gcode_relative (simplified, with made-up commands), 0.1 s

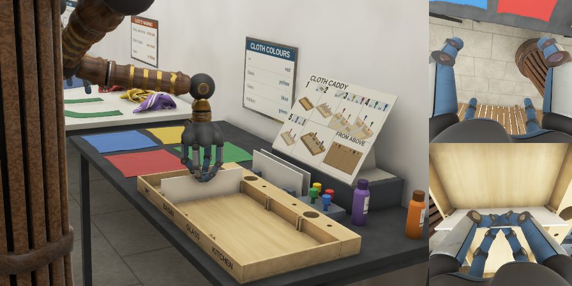R 509 -161 901, -1 -6 -100, 26 -96 5, 5, tips 0 -13 176, 12 -2 176, 0 12 176, -12 1 176. L 465 426 1109, 0 0 -100, 42 -91 0, 195, tips 0 110 179, 110 0 179, 0 -110 179, -110 0 179. Base. Camera -902 -1104 1521, 81 52 -29, 55 -84 3

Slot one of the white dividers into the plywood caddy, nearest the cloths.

T1 G91 G1 X-0.1 Y0.0 Z0.9 A0.0 B0.0 C0.0 S0.0
T1 M100 (thumb) 0.0 -6.1 3.1
T1 M100 (index) 7.0 -4.1 3.0
T1 M100 (middle) -1.0 7.1 3.0
T1 M100 (ring) -7.0 4.2 3.0
